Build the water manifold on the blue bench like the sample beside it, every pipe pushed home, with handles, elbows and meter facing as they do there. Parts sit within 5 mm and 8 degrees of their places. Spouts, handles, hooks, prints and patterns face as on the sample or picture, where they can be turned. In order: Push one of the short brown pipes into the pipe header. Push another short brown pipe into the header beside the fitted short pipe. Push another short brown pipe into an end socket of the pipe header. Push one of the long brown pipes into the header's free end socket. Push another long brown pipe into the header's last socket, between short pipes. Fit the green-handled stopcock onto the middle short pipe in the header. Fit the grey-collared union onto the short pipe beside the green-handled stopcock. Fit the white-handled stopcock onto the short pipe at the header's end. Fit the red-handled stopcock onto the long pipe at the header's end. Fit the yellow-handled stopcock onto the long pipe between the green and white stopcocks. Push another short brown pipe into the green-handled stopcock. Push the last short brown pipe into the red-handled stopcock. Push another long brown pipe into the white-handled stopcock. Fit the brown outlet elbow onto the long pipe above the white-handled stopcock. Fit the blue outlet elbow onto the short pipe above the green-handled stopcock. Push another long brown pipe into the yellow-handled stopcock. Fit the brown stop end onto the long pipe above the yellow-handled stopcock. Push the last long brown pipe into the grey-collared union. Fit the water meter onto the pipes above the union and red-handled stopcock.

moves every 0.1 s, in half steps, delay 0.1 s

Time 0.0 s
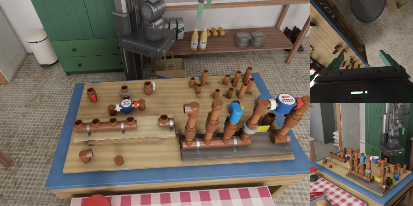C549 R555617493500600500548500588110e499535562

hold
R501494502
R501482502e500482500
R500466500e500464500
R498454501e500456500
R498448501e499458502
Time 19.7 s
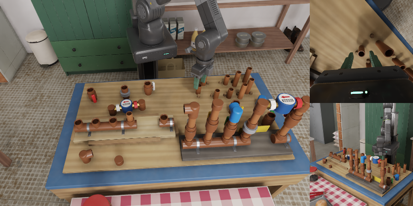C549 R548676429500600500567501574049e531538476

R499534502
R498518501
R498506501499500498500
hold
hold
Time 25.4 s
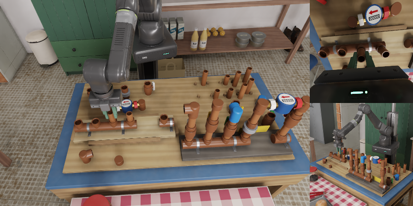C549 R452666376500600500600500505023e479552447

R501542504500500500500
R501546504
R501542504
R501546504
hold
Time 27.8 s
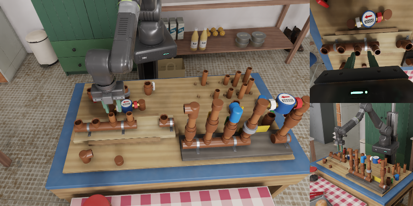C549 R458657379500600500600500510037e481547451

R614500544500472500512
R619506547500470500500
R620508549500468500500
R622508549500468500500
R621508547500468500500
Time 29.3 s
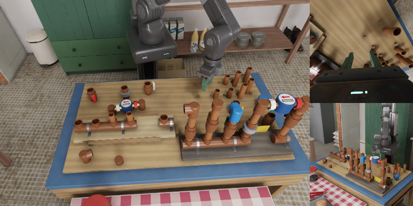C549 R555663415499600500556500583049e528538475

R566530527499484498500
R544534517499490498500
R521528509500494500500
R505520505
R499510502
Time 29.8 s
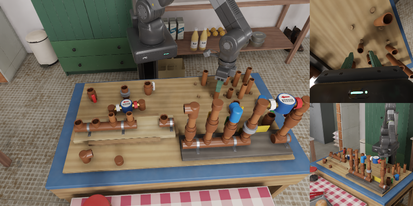C549 R569671420499600500546501589049e539543475

R496502501
hold
hold
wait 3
R494498500
hold
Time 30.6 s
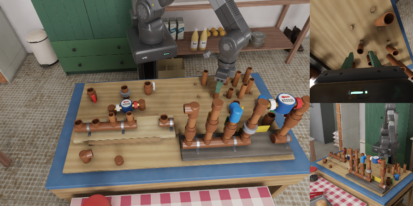C549 R569672420499600500546501589049e540544475

hold
hold
R496512501
R494524500
R496538499
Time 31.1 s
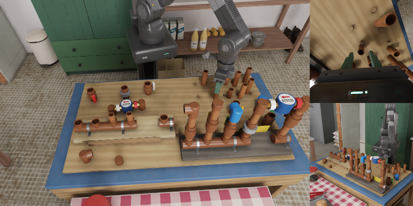C549 R568674420499600500546500589049e540544474

R498544501
R499534502
R497516503
R498504501499500498500
R498500501
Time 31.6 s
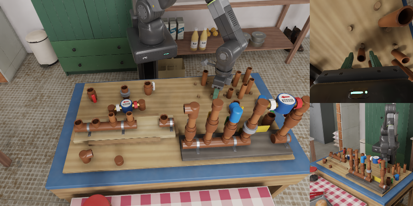C549 R568682420500600500546500589049e543549470

hold
R499498502500500500460
R499498502500500500460
R498498501500500500460
R498498501500500500460
R498498501500500500474
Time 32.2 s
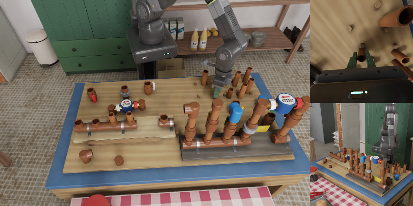C549 R568682420500600500546500589023e543549470

hold
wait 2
R499484502
R494470502
R481456499500502500500
R463452496500506500500
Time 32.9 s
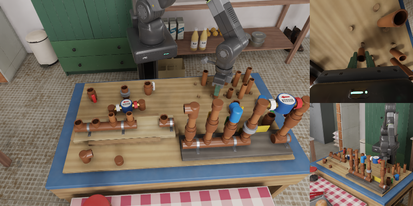C549 R567678420500600500546500589023e542547471

R429458491500514500500
R397468488500520500500
R377478485500522500500
R373484484500524500500
R371486485500524500500
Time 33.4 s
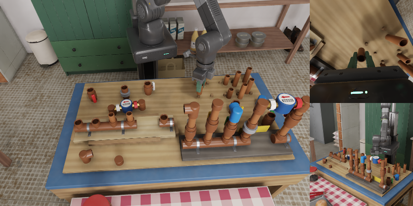C549 R546670417500600500558500582023e528539472

R371486485501524502500
R370486483501524502500
R372486482501524502500
R374486480501524502500
R374486473499524502500
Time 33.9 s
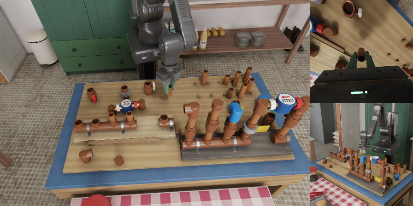C549 R508666412501600501577499564023e509535470

R375484469498524501500
R376486465500524500500
R378486458501524502500
R381486455501524502500
R384484452499526502500
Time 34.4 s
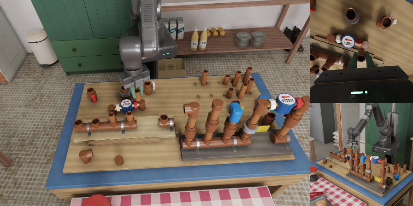C549 R477662403501600500588499547023e492536464

R383486448499526502500
R385486445500524500500
R387486445500524500500
R387484447499524502500
R390484450499522502500
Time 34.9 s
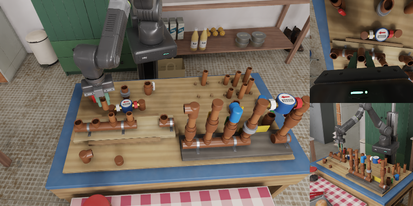C549 R441658386501600501597499523023e475545455

R402490455498520501500
R414496460498518501500
R435506470500514500500
R457518481500510500500
R481522491
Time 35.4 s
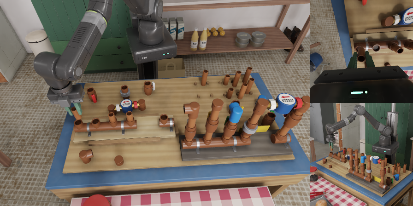C549 R419658376501600500600499507023e462557447

R496518499
hold
hold
R502498501
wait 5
R505498505
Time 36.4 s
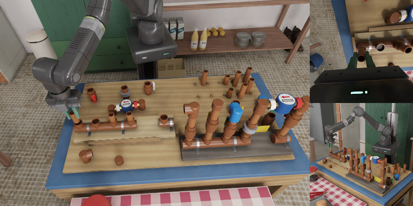C549 R416662374500600500600500505023e460561445

hold
hold
hold
R501502502
R502506501
R502510501
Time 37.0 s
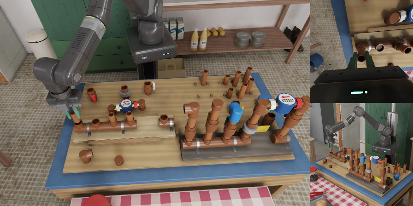C549 R417662375500600500600500505023e460561445

R503512503
R501514504
R501516502
R501528502
R501542502
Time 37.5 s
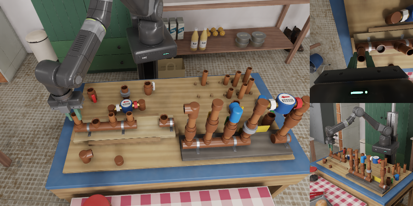C549 R417664375500600500600500505023e460562444

R503546503
R503552503
R503546503
R500500500500500500500
hold
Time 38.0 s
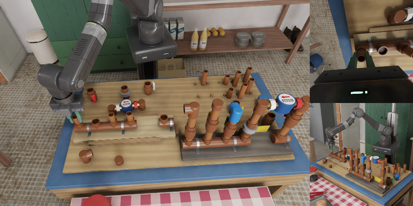C549 R417668375500600500600500505023e459564443

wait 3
R501502504500500500510
R501504504500500500514
R501506504
hold
R501504504
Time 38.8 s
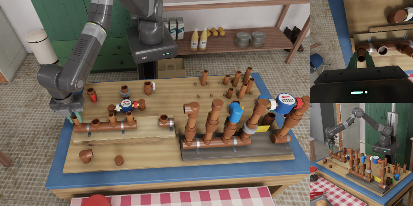C549 R417668374500600500600500505029e459564443

R501494504
R503482503
R502468501
R505452503
R510442507500498500500
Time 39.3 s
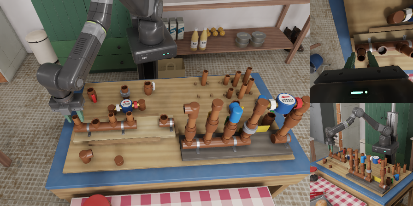C549 R417666375500600500600500505037e460562444

R537450521500492500500
R569468537500486500500
R597484549500480500500
R611494556500476500512
R616500558500476500500
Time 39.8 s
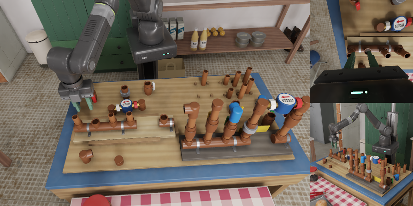C549 R430656381500600500599500515037e468550452

R617502560500476500500
R617502560500476500500
R617502560500476500500
R617502560500474500500
R617502560502474499500
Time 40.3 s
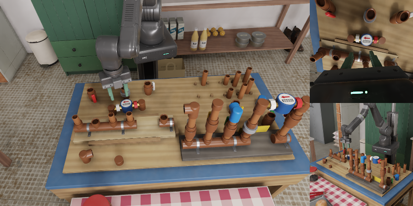C549 R462657397499600500593501537049e485537464

R617502560501476498500
R616502558499476498500
R614502559500476500500
R614502559502476499500
R616502558501474498500
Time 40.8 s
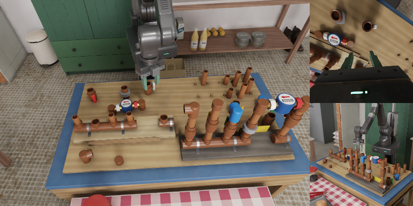C549 R495658413499600500581501558049e500530475

R617502560499474498500
R617502560499476498500
R616502558501476498500
R616502557502476499500
R614502557500476500500
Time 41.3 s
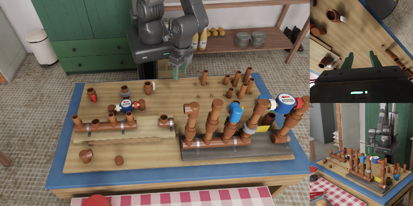C549 R527659429499600500565501576049e514527485

R605504554499478498500
R592506545501480498500
R572512534501484498500
R553518526499490498500
R529520515500494500500
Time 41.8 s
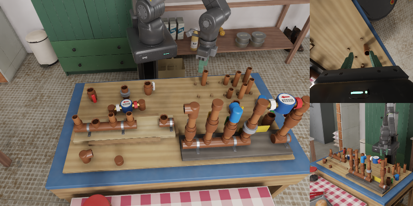C549 R551660442499600500549501587049e526529492

R510516506
R500510500
hold
hold
hold
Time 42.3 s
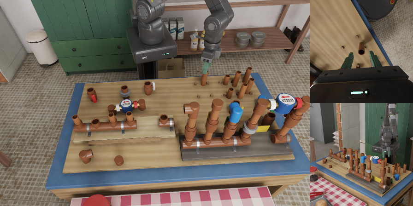C549 R557664444499600500546501589049e530530491

hold
hold
hold
R496500499
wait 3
R499512502499500498500
R497526505
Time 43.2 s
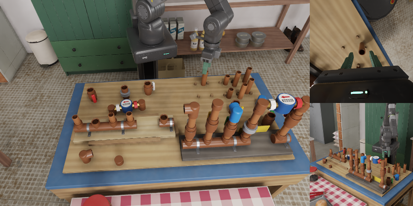C549 R557664444499600500546501589049e530531491

R497540505501500498500
R499548502
R498538501
R499520502
R499506502
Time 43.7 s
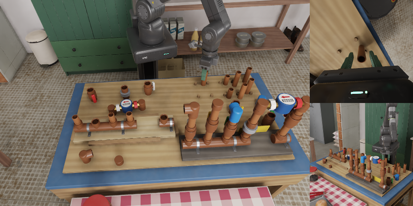C549 R557675444501600500546499589049e535535485

hold
R498498501500500500460
R498498501500500500460
R498498501500500500460
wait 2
R499500502500500500468
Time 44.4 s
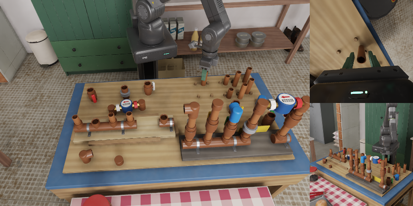C549 R557675444500600500546499589032e536536485

hold
hold
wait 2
R496484501
R496468499
R489456491499504498500
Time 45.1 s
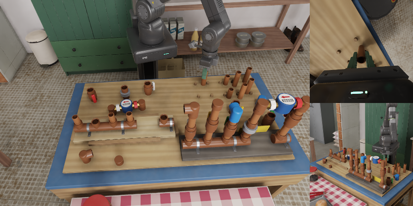C549 R557674445500600500546499589023e535535486

R479450477500512500500
R459454449500524500500
R439462426498534501500
R427470411500540500500
R423472405500542500500
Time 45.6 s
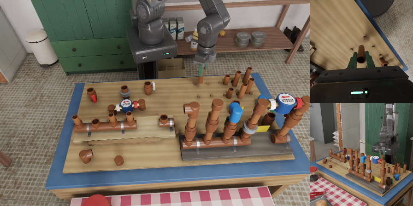C549 R548663434501600500560499580023e525531486

R421474404498544501500
R421474404499546502500
R421476404501544502500
R421476404500544500500
R423476405498544501500
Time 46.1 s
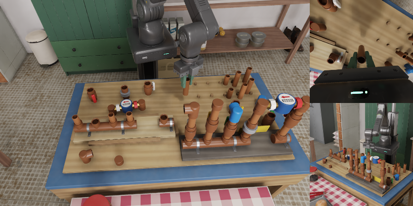C549 R527656407501600501588499548023e514533474

R426474409498542501500
R433480419498538501500
R443488431498532501500
R457502450500524500500
R472514466500516500500
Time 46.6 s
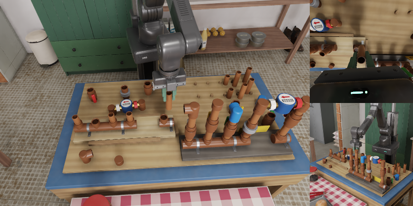C549 R509651385501600500599499515023e506540461

R487520483498508501500
R497518497
R501510502
hold
hold
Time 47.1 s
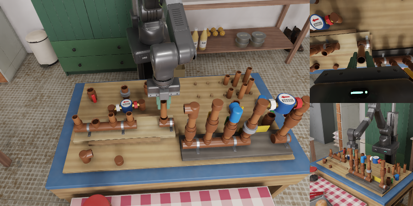C549 R504655379501600499600499505023e505544456

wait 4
R501498504
hold
hold
hold
R501502502
R501508502501500502500
R501512502
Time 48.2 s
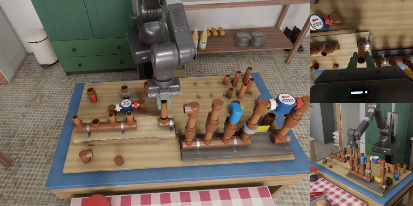C549 R504655379501600499600499505023e505544456

R501514502
R501514502
R501518502
R501528502
R501538502
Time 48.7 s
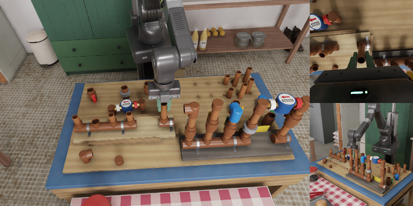C549 R504658379500600499600500505023e505545454

R501546502
R501548502
R501542502
R501546502
hold
